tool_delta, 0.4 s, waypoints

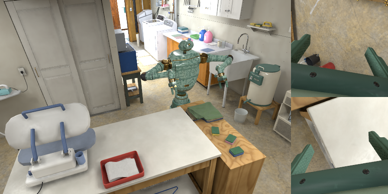R 226 983 1687, 12 87 -48, 20 -49 -85, 110. L 788 1025 1827, 13 84 -53, -21 55 81, 110. Base. Camera 1162, -4 51 86, 100 8 0

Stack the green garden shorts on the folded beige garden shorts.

done
